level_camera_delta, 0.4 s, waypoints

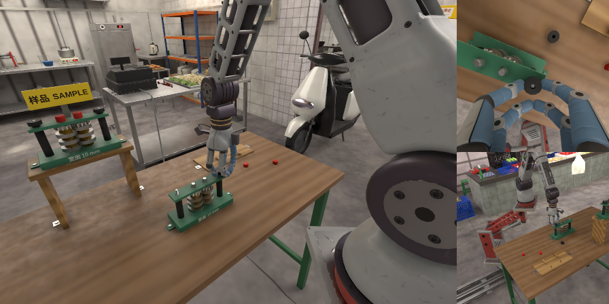R -23 391 582, 1 100 0, 45 0 89, 24, tips 18 -20 146, 18 20 146, -18 7 142, -18 -7 142. Base. Camera 516, -1 49 87, 100 2 0

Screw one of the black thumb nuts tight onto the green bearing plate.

R488501491500609500485t500511496i500483494m500498499r500502499 B500500500
